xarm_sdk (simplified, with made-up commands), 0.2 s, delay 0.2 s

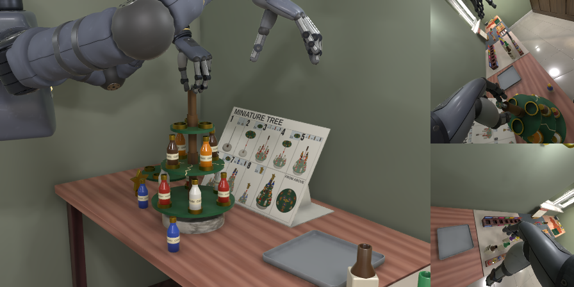R 554 -356 1295, 0 0 -100, 90 -45 0, 96, tips 15 -12 123, 21 106 124, 4 106 125, -13 107 122, -28 104 102. L 506 72 1172, 0 -1 -100, -42 91 0, 29, tips 15 -25 125, 24 -68 126, 6 -70 125, -10 -40 66, -22 -39 59. Base. Camera 34 -1324 1409, 35 90 -26, 93 -36 0
right.set_servo_cartesian([554.4, -355.7, 1294.6, -179.7, 0.0, 63.6])
right.set_gripper_position(850)
right.move_thumb(14.9, -12.1, 123.1)
right.move_index(21.1, 105.7, 124.2)
right.move_middle(4.0, 106.3, 125.3)
right.move_ring(-12.5, 106.7, 121.6)
right.move_little(-28.1, 104.4, 102.2)
left.set_servo_cartesian([505.6, 72.0, 1171.8, -179.8, -0.3, -155.2])
left.set_gripper_position(253)
left.move_thumb(14.8, -25.3, 124.9)
left.move_index(23.6, -68.3, 125.7)
left.move_middle(6.2, -69.6, 125.2)
left.move_ring(-10.2, -40.1, 66.0)
left.move_little(-21.6, -38.7, 59.0)
base.move(0.0, 0.0, 0.0)

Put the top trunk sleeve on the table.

right.set_servo_cartesian([554.4, -356.0, 1294.4, -179.7, 0.0, 63.6])
right.move_thumb(14.9, -12.0, 123.1)
left.set_servo_cartesian([506.0, 71.9, 1159.9, -179.8, -0.2, -155.2])
left.set_gripper_position(27)
left.move_thumb(14.8, -33.0, 124.9)
left.move_index(23.6, -58.3, 125.8)
left.move_middle(6.1, -61.2, 125.3)
left.move_ring(-10.3, -40.9, 65.9)
left.move_little(-21.4, -38.8, 59.1)
